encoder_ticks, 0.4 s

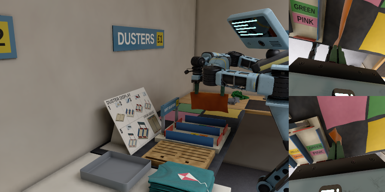R joints 130 27 -100 86 -77 88 -122, 551 -134 210, 0 -1 -100, 0 -100 1, 2. L joints 118 -9 -81 87 92 -99 97, 381 -135 212, 0 -1 -100, 0 -100 1, 2. Torso joints 419. Base. Camera 79 1497 551, 46 -86 -21, -88 -47 -1
3523,2355,912,3027,1167,3048,656,2,3388,1947,1130,3039,3092,925,3147,2,419,0,0,2048

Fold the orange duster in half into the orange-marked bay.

3524,2354,912,3027,1167,3049,657,0,3387,1948,1131,3041,3092,925,3148,0,419,-1,46,2048
